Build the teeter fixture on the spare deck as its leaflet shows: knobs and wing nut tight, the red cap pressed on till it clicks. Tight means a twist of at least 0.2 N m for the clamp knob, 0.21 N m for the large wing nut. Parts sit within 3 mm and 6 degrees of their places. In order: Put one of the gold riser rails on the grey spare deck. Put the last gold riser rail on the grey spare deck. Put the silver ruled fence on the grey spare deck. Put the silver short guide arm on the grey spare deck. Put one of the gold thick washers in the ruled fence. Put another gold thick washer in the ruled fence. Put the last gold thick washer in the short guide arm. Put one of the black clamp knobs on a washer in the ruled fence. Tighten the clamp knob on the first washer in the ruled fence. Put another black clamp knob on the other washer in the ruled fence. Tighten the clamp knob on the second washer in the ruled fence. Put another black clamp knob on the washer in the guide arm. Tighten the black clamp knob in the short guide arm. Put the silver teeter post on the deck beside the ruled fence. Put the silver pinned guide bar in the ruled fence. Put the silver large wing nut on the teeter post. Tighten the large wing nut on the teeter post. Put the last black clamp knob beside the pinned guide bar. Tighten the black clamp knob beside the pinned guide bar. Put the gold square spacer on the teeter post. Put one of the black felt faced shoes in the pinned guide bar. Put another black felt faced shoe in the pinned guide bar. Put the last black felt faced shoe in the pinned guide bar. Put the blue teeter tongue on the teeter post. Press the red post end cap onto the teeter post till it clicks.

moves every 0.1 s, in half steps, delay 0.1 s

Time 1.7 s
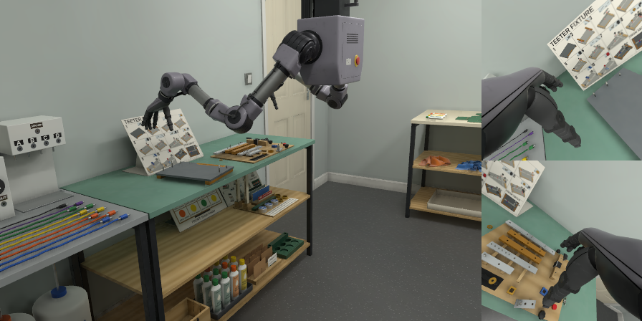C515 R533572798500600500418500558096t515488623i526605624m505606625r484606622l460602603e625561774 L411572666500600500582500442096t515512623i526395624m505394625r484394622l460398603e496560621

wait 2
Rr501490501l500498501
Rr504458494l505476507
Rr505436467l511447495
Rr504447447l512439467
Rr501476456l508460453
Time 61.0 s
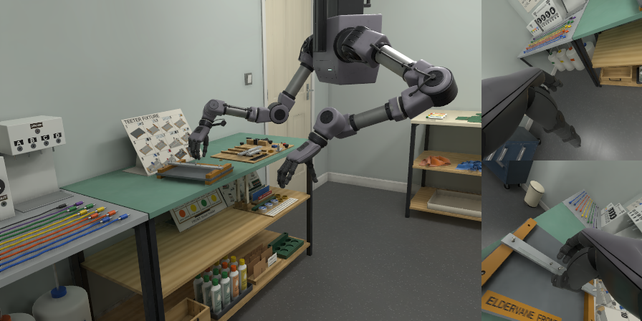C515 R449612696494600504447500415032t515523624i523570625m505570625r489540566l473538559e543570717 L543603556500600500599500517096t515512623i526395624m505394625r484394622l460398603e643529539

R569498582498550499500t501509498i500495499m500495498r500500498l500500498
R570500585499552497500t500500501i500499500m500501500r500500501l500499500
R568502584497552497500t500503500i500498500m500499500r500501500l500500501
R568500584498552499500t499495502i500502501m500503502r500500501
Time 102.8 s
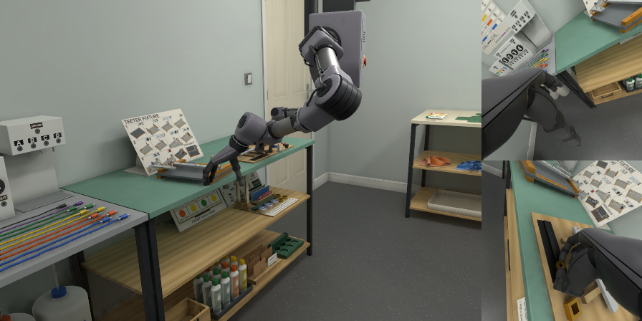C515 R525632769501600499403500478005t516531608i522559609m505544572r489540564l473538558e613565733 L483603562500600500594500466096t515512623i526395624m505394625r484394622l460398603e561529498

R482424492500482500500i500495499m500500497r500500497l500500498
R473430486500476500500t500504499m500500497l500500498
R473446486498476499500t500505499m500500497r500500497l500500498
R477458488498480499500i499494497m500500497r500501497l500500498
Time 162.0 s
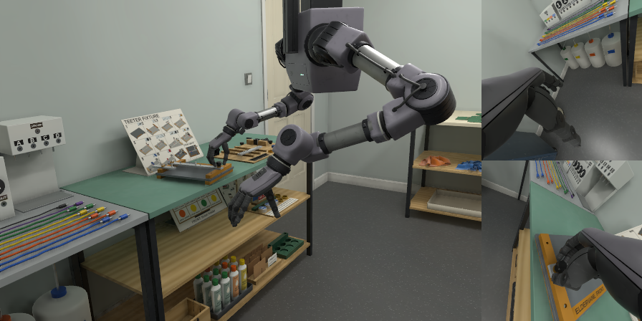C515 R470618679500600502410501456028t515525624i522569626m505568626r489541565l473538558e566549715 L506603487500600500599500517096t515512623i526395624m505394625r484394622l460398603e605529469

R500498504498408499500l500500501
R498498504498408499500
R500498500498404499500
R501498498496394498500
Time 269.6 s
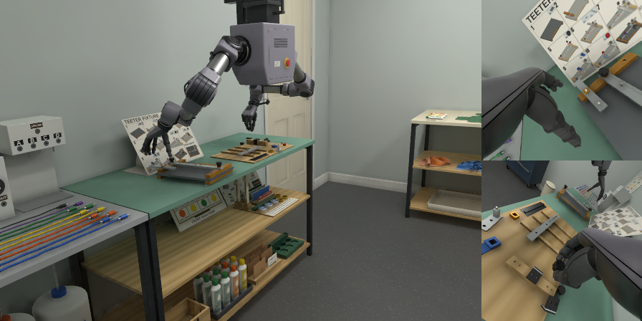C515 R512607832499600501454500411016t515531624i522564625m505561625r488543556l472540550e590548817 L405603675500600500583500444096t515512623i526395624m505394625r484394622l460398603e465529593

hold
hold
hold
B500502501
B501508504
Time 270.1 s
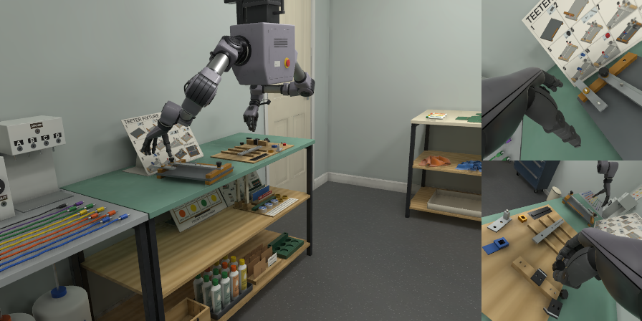C515 R513608832499600500458500409016t515531624i522564625m505561625r488543556l472540550e591548817 L405603675500600500583500444096t515512623i526395624m505394625r484394622l460398603e465529593

B502516509
Rt503517494 B502524514
B503532518
B504540522
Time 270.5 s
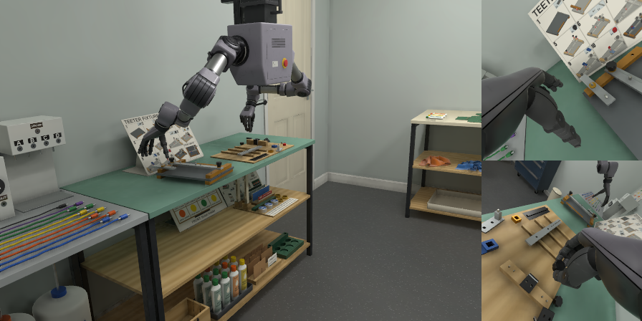C515 R507607827499600500460500408016t515531624i522564625m505561625r488543556l472540550e584548814 L402603667500600500584500446096t515512623i526395624m505394625r484394622l460398603e464529587

B504547526
B505552529
B505557531
B505563535
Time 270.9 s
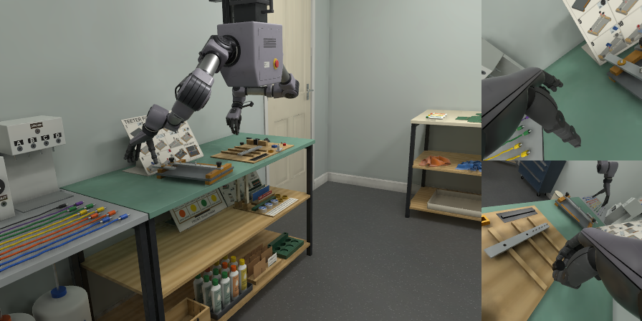C515 R486608809499600500467499405016t516531624i522564625m505561625r488543556l472540550e564548803 L394603643500600500588500452096t515512623i526395624m505394625r484394622l460398603e461529567

B505567537
B506570539
B506571540
B505571540
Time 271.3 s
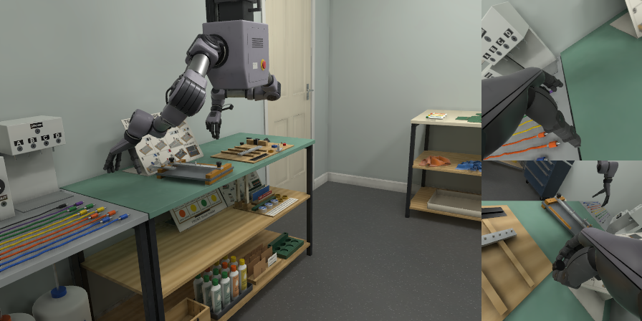C515 R458608782499600500478500402016t516531624i522564625m505561625r488543556l472540550e536548784 L384603606500600500592500462096t515512623i526395624m505394625r484394622l460398603e459529539

B505570539
B505570539
B506568538
B505564535
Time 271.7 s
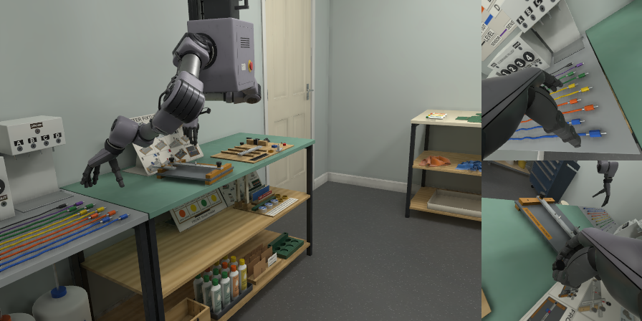C515 R431607749499600500490500401016t516531624i522564625m505561625r488543556l472540550e508548760 L379603566500600500596500473096t515512623i526395624m505394625r484394622l460398603e462529507

B505559533
B505553530
B504549528
B504542524
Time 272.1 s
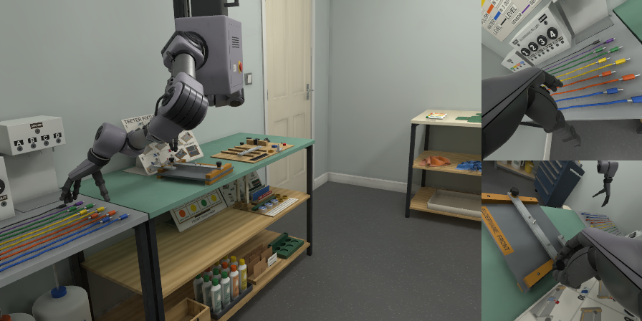C515 R411608719500600500500500400016t516531624i522564625m505561625r488543556l472540550e488548737 L378603531500600500599500483096t515512623i526395624m505394625r484394622l460398603e466529482

B503533519
B503526514
B502518510
Rt501517495i499488496 B501510506
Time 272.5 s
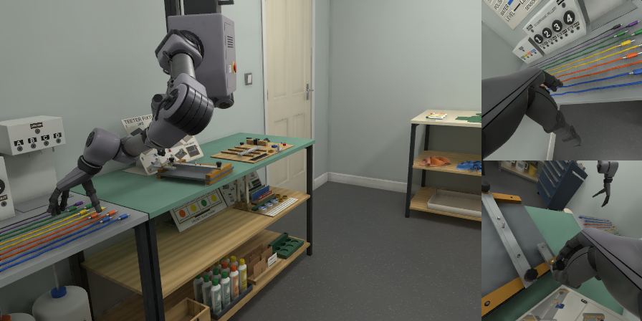C515 R401608700500600500506500400016t516531624i522564625m505561625r488543556l472540550e476548723 L380603510500600500599500489096t515512623i526395624m505394625r484394622l460398603e470529466

hold
hold
hold
hold
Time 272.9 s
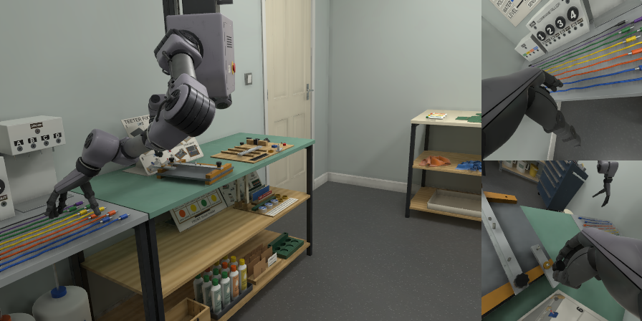C515 R400607697499600500507500400016t515531624i522564625m505560625r488543556l472540550e474548721 L380603507500600500600500490096t515512623i526395624m505394625r484394622l460398603e471529464

R511516485498500499500
R519530471
R518532475499498497500
R507526490
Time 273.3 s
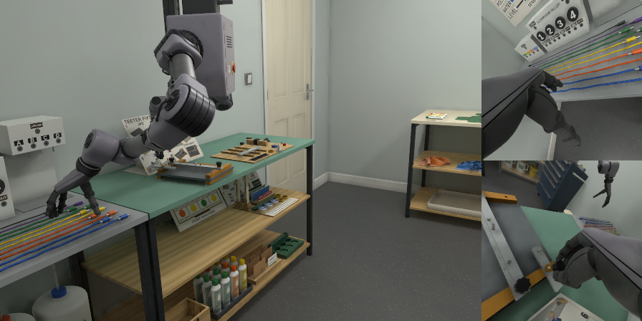C515 R402611694500600499507499400016t515531624i522564625m505560625r488543556l472540550e476551718 L380603507500600500600500490096t515512623i526395624m505394625r484394622l460398603e471529464

R500514500500500500500
hold
hold
Rt503518494m500493497
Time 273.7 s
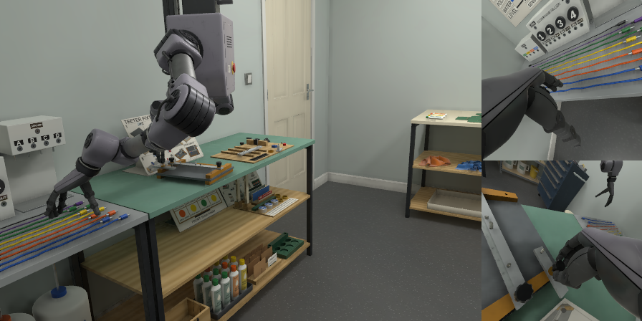C515 R403614692500600498507498400016t515531624i522564625m505560625r488543556l472540550e476554715 L380603507500600500600500490096t515512623i526395624m505394625r484394622l460398603e471529464

hold
R497502501
R497504501
R497506501
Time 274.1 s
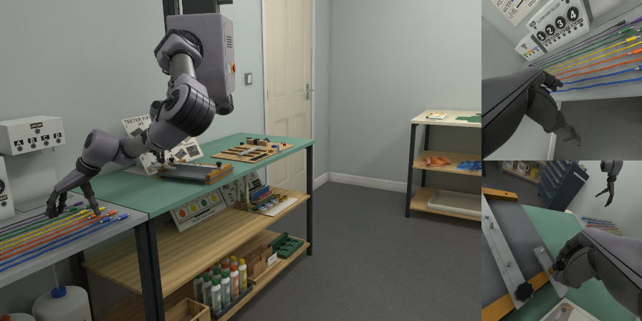C515 R402614692500600498507498400016t515531624i522564625m505560625r488543556l472540550e476555715 L380603507500600500600500490096t515512623i526395624m505394625r484394622l460398603e471529464

R500510500
R500512500
R501512498
R500500500
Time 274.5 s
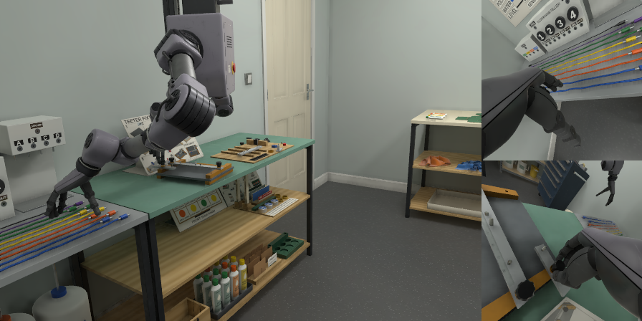C515 R402616693500600498507498400016t515531624i522564625m505560625r488543556l472540550e476556713 L380603507500600500600500490096t515512623i526395624m505394625r484394622l460398603e471529464

hold
hold
hold
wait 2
R504500500502506501500
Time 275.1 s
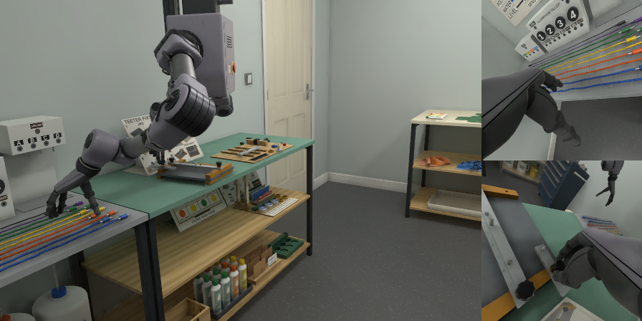C515 R402616693500600498507498400016t515531624i522564625m505560625r488543556l472540550e476556713 L380603507500600500600500490096t515512623i526395624m505394625r484394622l460398603e471529464

R508500497504516502500t503515495i499491497m500496498
R508500497503540499500t503513496
R505500498501566498500t504512497i499492498m500497499
R505502498500590500500i499493498
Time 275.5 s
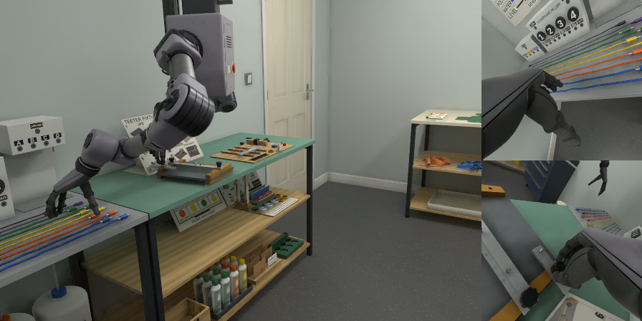C515 R403616692500600501486501401017t514530624i522563625m505561625r488543556l472540550e480552717 L380603507500600500600500490096t515512623i526395624m505394625r484394622l460398603e471529464

R505502498502606501500
R504502495499608502500
R503500493497602503500t503511497
R503500493499604502500t503510497i499493498
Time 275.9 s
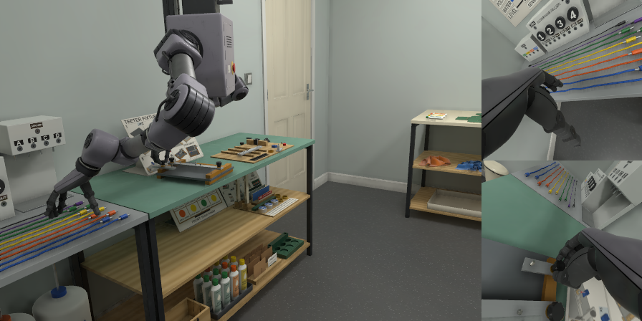C515 R403616693501600501423501437017t515530624i522564625m505561625r488543556l472540550e493539722 L380603507500600500600500490096t515512623i526395624m505394625r484394622l460398603e471529464

R501502492499610502500
R499500493499612502500
R498500495502612501500
R498500495502616501500t505512497
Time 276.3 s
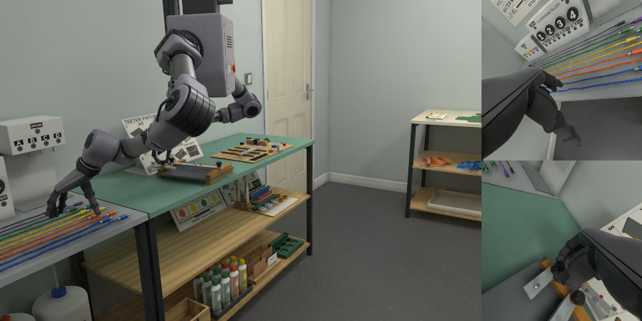C515 R403616693501600499401501511017t514529624i522563625m505561625r488543556l472540550e507556697 L380603507500600500600500490096t515512623i526395624m505394625r484394622l460398603e471529464

R498500495502614501500
R497502497500614500500
R495500496500612500500
R495500498501614498500
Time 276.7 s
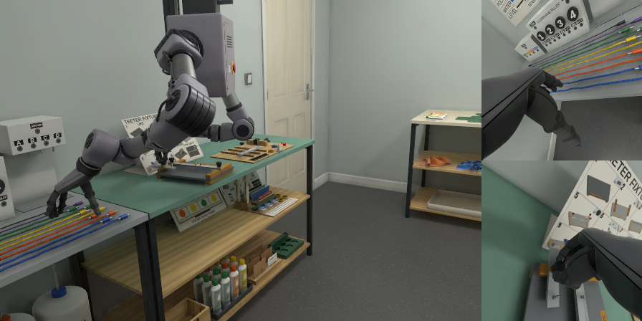C515 R403616693500600499442501582017t515530624i522563625m505561625r488543556l472540550e499575659 L380603507500600500600500490096t515512623i526395624m505394625r484394622l460398603e471529464

R495500498503610499500
R493500497503598499500
R494500499500580500500
R494500499500548500500
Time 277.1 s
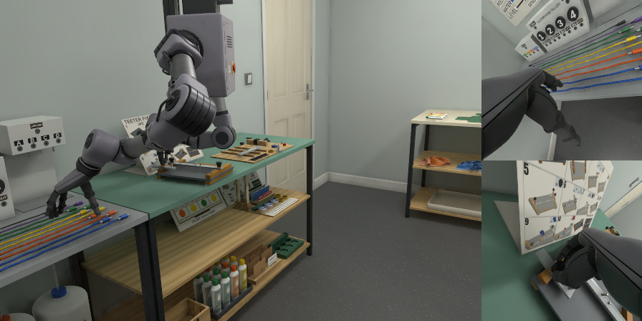C515 R403616692500600499513501599017t515530624i522564625m505561625r488543556l472540550e479581645 L380603507500600500600500490096t515512623i526395624m505394625r484394622l460398603e471529464

R494500499501520498500
hold
hold
R498500499
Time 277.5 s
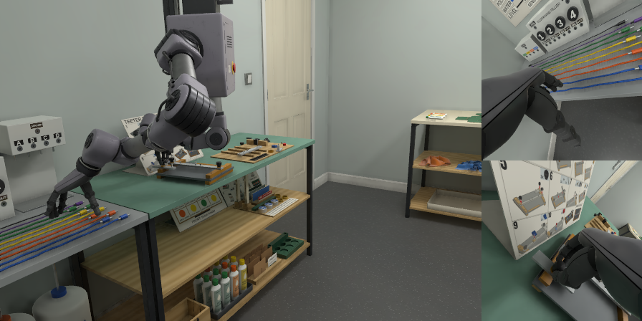C515 R403616692501600500528500596017t515530624i522564625m505561625r488543556l472540550e473582645 L380603507500600500600500490096t515512623i526395624m505394625r484394622l460398603e471529464

hold
hold
hold
R500500500
hold
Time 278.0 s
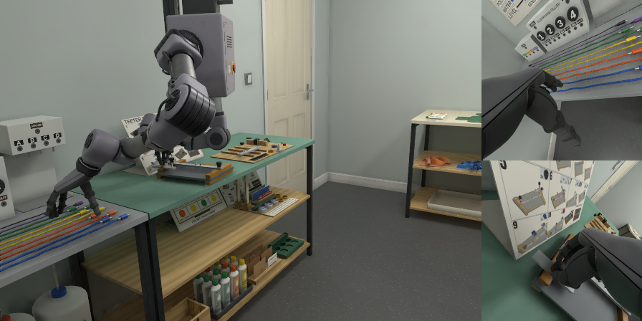C515 R403616692500600500528500596017t516530624i522564625m505561625r488543556l472540550e473581645 L380603507500600500600500490096t515512623i526395624m505394625r484394622l460398603e471529464

hold
Rt501512497
hold
R496500500t501506498i500496499m500498499
R495500502500498500500t501500500i500499500m500499500
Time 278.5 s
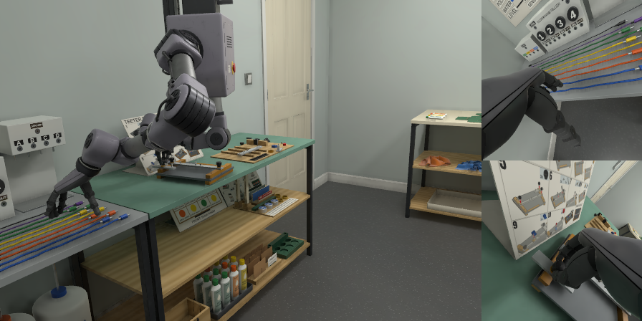C515 R403616692500600500528500596017t516530624i522564625m505561625r488543556l472540550e473581645 L380603507500600500600500490096t515512623i526395624m505394625r484394622l460398603e471529464

R493500501499496502500t501499500i500501500m500501500
R494500499499496502500
R496500500500482500500t501500500i500501500m500501500
R496500498500452500500t501499500i500501500m500501500
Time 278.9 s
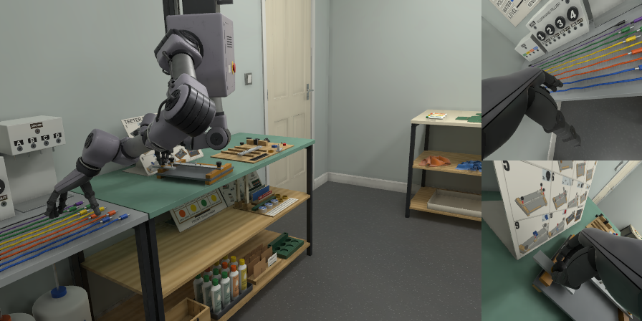C515 R402616693500600499524501597021t516528624i522565625m505563625r488543556l472540550e473581645 L380603507500600500600500490096t515512623i526395624m505394625r484394622l460398603e471529464

R499500497499424502500t500496500i500503500m500503500
R501500498499404502500m500502499
R501500498500392500500t500498500m500502499
R501500498501388503500t500501500m500500499
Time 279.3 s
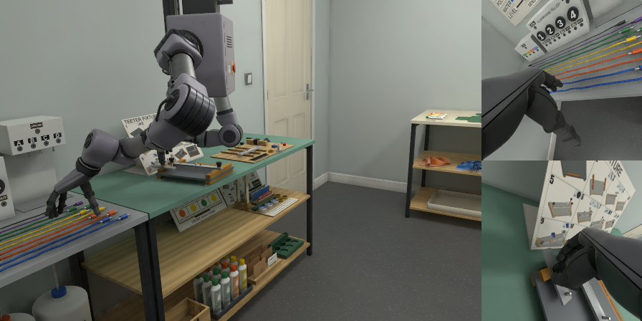C515 R402616692501600499465501594027t516525624i522568625m505566625r488543556l472540550e486579647 L380603507500600500600500490096t515512623i526395624m505394625r484394622l460398603e471529464

R503500499499388502500t500501500m500502500r500499503l500499503
R504498500499388502500t499501500r500499505l500499504
R502498501499390502500t499500500r500499505l500499504
R503500499497388501500r500499506l500499504
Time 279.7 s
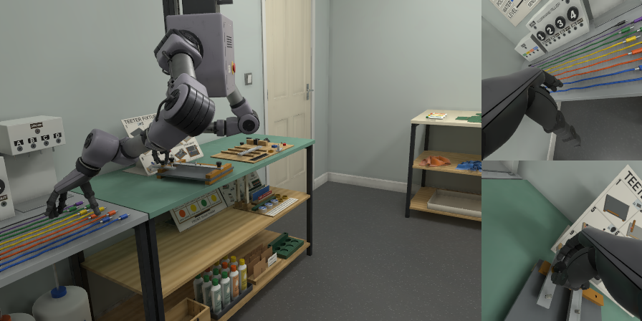C515 R402616692501600501407500537027t516526624i522568625m505567625r488542559l472539554e505570671 L380603507500600500600500490096t515512623i526395624m505394625r484394622l460398603e471529464

R504500500496390498500m500501500r500499505l500499504
R504500502498392499500r500499504l500499504
R503500503498396499500l500499503
R503502503496400498500r500500501
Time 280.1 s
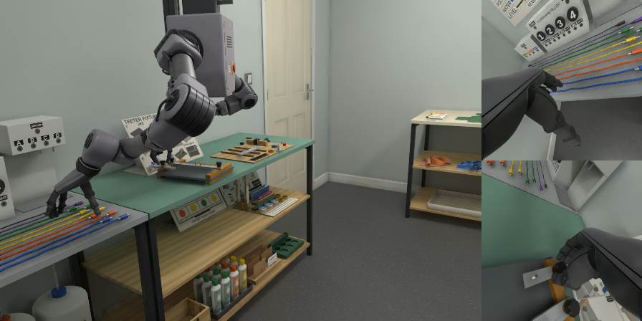C515 R403617692500600502410501457028t516526624i522568625m505568625r489540565l473538558e503548710 L380603507500600500600500490096t515512623i526395624m505394625r484394622l460398603e471529464

R500500504498402499500r500500501
R500498504498396499500
R499496502497394497500
R498496499497406497500
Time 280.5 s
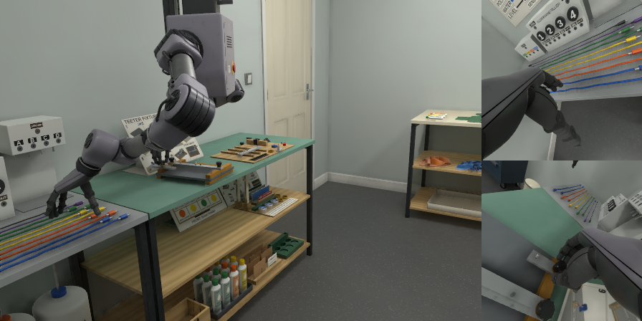C515 R404617693499600502464501407028t516526624i522568625m505569625r489540566l473538559e488541722 L380603507500600500600500490096t515512623i526395624m505394625r484394622l460398603e471529464

R501498498499428497500
R502500501499458497500
hold
R501500503
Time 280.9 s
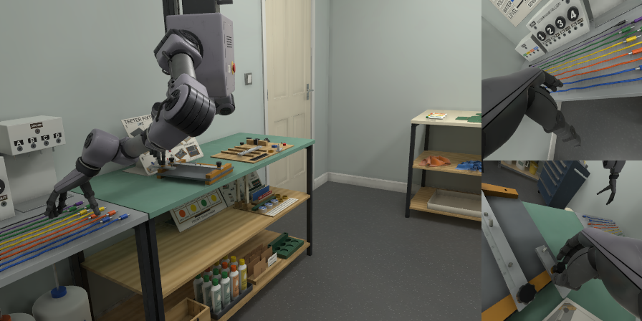C515 R403616692499600500507500400028t516525624i522568625m505569625r489540566l473538559e478555714 L380603507500600500600500490096t515512623i526395624m505394625r484394622l460398603e471529464

hold
Rt499502500i500498500m500499500
Rt499505500i500495500m500496500
R500500500500502500500
R500500500500506500500t500505500i500496500m500496500
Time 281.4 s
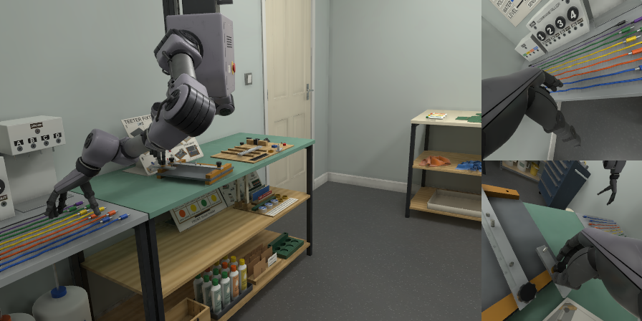C515 R403616692500600500507500400023t515528625i522565625m505566625r489540566l473538559e477555714 L380603507500600500600500490096t515512623i526395624m505394625r484394622l460398603e471529464

R500500500500512500500t500502499i500499500m500501500
R500500500500538500500t501507498i500497499m500498499r500500499l500500499
R501500498500566500500t502512496i500495498m500496498r500500497l500500497
R503502499500590500500t502515496i500494498m500494498
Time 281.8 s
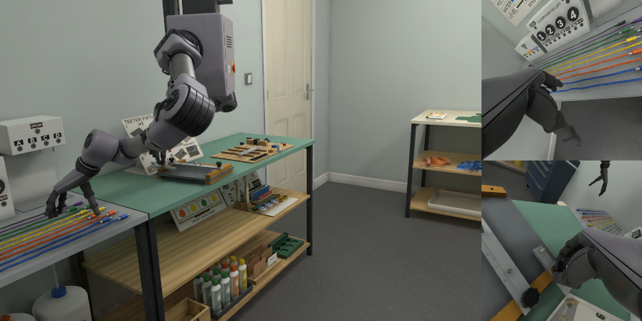C515 R403616693500600501486501401020t514529624i522564625m505565625r489540566l473538559e480551717 L380603507500600500600500490096t515512623i526395624m505394625r484394622l460398603e471529464

R501502498500604500500i499493498r500500497
R500500496500606500500r500500497l500500498
R500500496499602502500i499492498l500500498
R498500495500604504500r500500497l500500498
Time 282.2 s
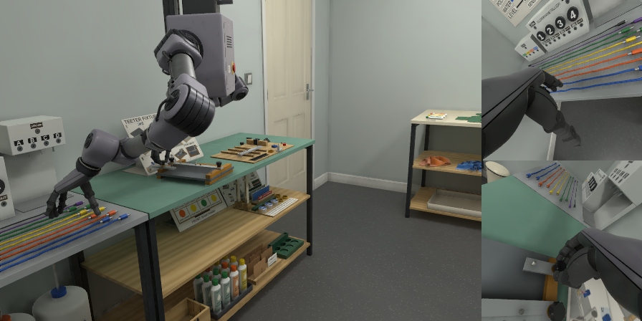C515 R403616692502600501423502436018t514531624i522564625m505564624r489540562l473538556e493539722 L380603507500600500600500490096t515512623i526395624m505394625r484394622l460398603e471529464

R498500495501608503500r500501497l500501498
R497500497501614503500
R496500498502614501500t504513497r500501497l500501498
R496500498502612501500
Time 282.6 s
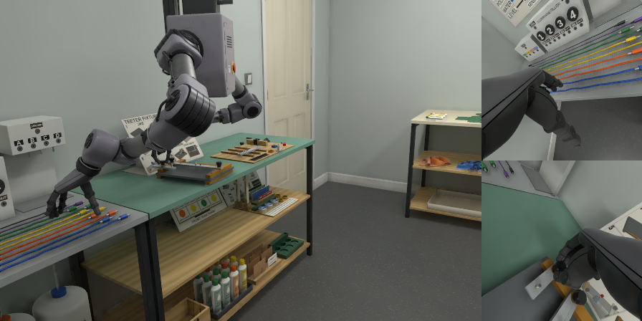C515 R403616692501600499401501512018t513530624i522563625m505563624r488541558l473539553e507557696 L380603507500600500600500490096t515512623i526395624m505394625r484394622l460398603e471529464

R496500500502612501500
R496500498503614499500t503514496r500501499l500501498
R496500500503616499500
R496500500501614498500
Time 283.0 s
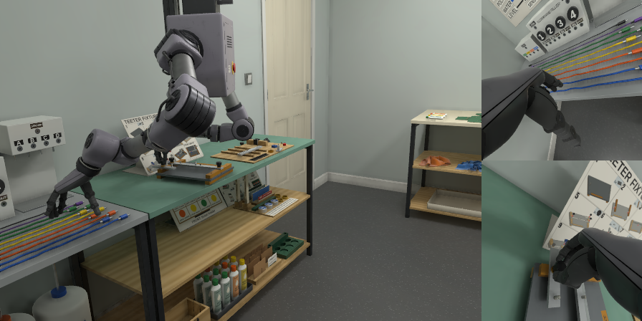C515 R403616692500600499441501581018t514530624i522563625m505563624r488542556l472539551e499575658 L380603507500600500600500490096t515512623i526395624m505394625r484394622l460398603e471529464

R497500501501612498500
R497500501503598499500
R497500501503580499500
R497500501501548498500
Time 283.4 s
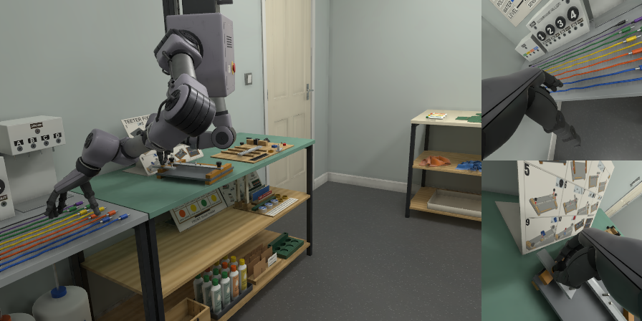C515 R402616692499600499513501599018t514530624i522563625m505563624r488542556l472540551e479581645 L380603507500600500600500490096t515512623i526395624m505394625r484394622l460398603e471529464

R497500501501520498500
hold
hold
Rt504511497i499494498
R497500501498498499500t502505499i500497499m500499499
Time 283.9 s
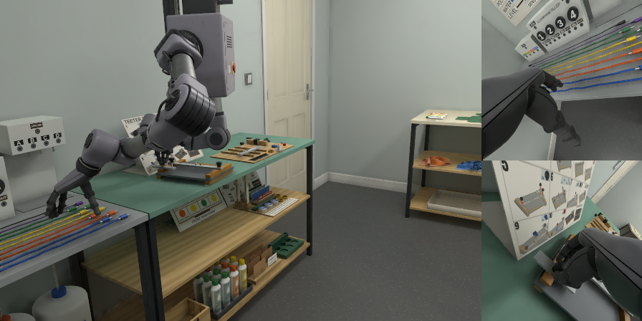C515 R402617692499600500527500596018t514530624i522563625m505563624r488542556l472540551e473581645 L380603507500600500600500490096t515512623i526395624m505394625r484394622l460398603e471529464

R497500501498496499500t500499500i500501500m500501500
R497500501500490500500
R498500499500464500500i500501500m500501500
R501500498500434500500t500499500i500501500m500501500
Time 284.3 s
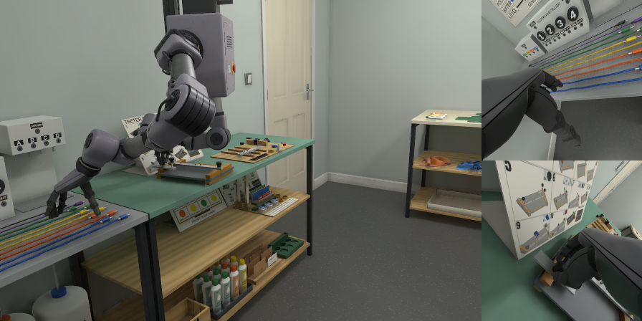C515 R402616693500600499524501597021t513528624i522565625m505564624r488542556l472540551e474581645 L380603507500600500600500490096t515512623i526395624m505394625r484394622l460398603e471529464

R503500499500412500500t500498500i500503500m500502500
R501500498500398500500t500497500m500503500
R501500498499392502500m500502500
R503500499499386502500i500501500m500500499
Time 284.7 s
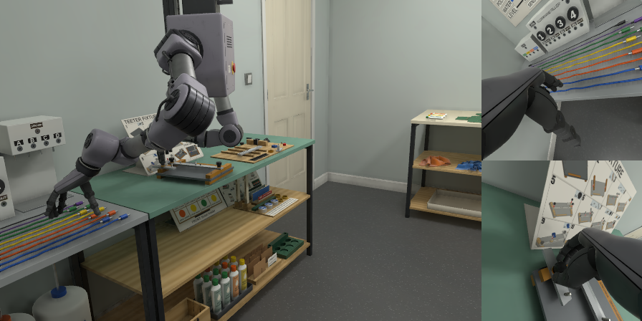C515 R402617692501600499464501593025t514527624i522567625m505567625r488542556l472540551e489579648 L380603507500600500600500490096t515512623i526395624m505394625r484394622l460398603e471529464

R503498499499388502500t501499500m500499500r500498505l500499504
R503498499499386502500m500500501r500497506l500499505
R503500499499390502500m500501501r500498508l500499506
R503500499497390501500l500499505
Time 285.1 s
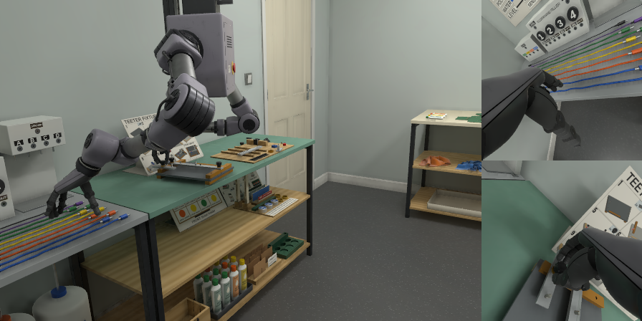C515 R402617692501600501406501535027t514525624i522568625m505567625r489540560l473539554e506567677 L380603507500600500600500490096t515512623i526395624m505394625r484394622l460398603e471529464

R502500501496392500500r500500504
R503498503498394499500l500499502
R503500503498396499500
R501500503498398499500l500500501
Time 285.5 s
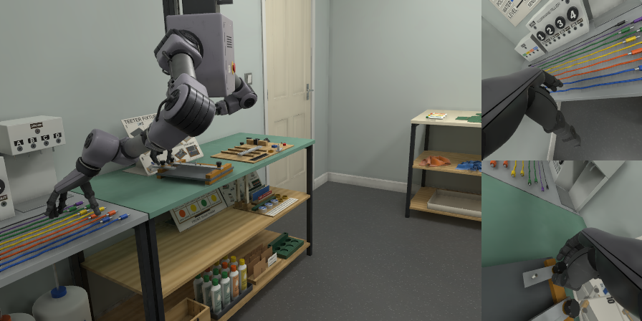C515 R403617692500600501410501456028t515525624i522568625m505568625r489540566l473538559e501544714 L380603507500600500600500490096t515512623i526395624m505394625r484394622l460398603e471529464

R500500504499396497500
R499498502499392497500
R498496499496400498500
R500496500496416498500
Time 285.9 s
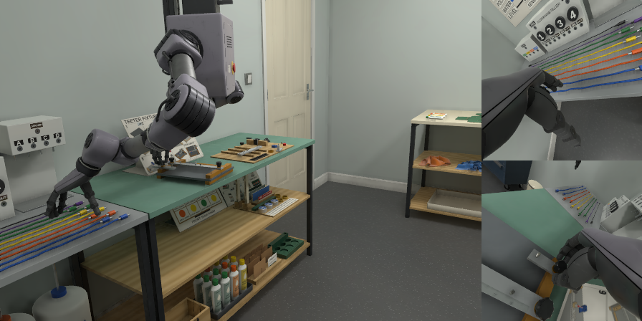C515 R403617693500600502466502406028t515525624i522568625m505568625r489540566l473538559e486545720 L380603507500600500600500490096t515512623i526395624m505394625r484394622l460398603e471529464

R501498503499450497500
R502500501499480497500
hold
R500500500
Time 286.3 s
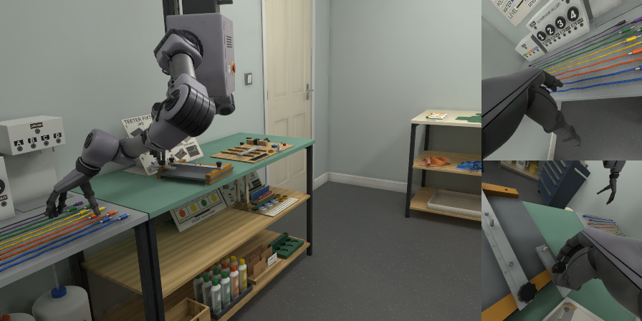C515 R403616692499600500507500400028t515525624i522568625m505568625r489540566l473538560e478555714 L380603507500600500600500490096t515512623i526395624m505394625r484394622l460398603e471529464

R498500499501500498500t500501500
R500500500t500504500i500496500m500496500
R500500500500502500500t500505500i500495500
R499500502500504500500t500505500m500496500
